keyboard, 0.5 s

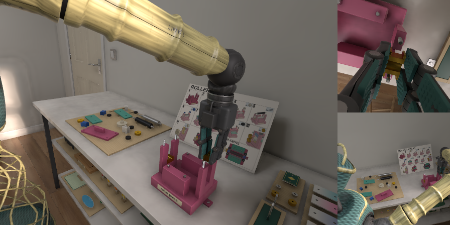R 136 269 426, 0 100 0, 73 0 -68, 21. Base. Camera 442, 2 35 94, 100 -7 0

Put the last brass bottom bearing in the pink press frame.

> f7 x13
